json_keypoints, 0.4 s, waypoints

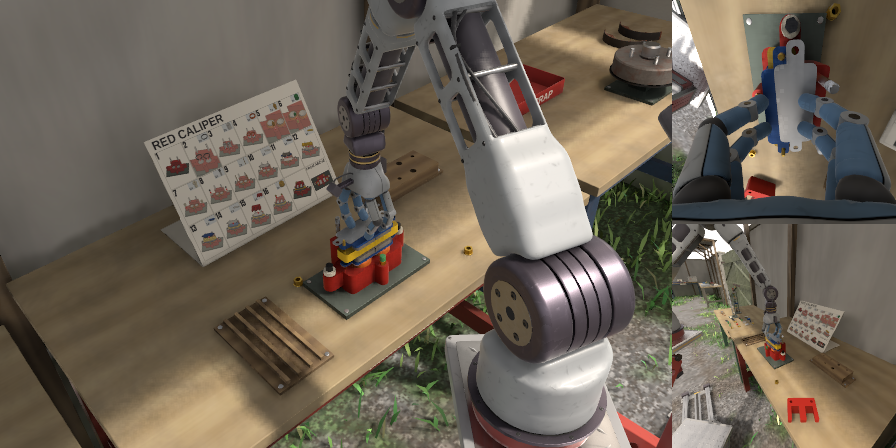R 405 -493 964, 0 0 -100, 68 -74 0, 32, tips 18 -24 147, 18 24 146, -18 24 146, -18 -24 146. Base. Camera 420 529 1752, 4 -79 -61, -100 -1 -5
{"arm": {"points": [404.5, -492.4, 1083.5, 386.9, -473.6, 963.5, 422.2, -512.1, 963.6], "thumb": [18.4, -24.2, 146.6], "index": [18.4, 23.9, 146.4], "middle": [-18.4, 24.1, 146.2], "ring": [-18.4, -23.6, 146.1]}, "base": [0.0, 0.0, 0.000]}

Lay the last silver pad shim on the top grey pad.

{"arm": {"points": [406.0, -494.4, 1087.6, 381.8, -468.7, 967.5, 430.3, -521.1, 967.7], "thumb": [18.4, -34.7, 146.7], "index": [18.4, 34.7, 146.5], "middle": [-18.4, 34.4, 146.4], "ring": [-18.4, -34.5, 146.3]}, "base": [-0.1, -0.1, 0.000]}
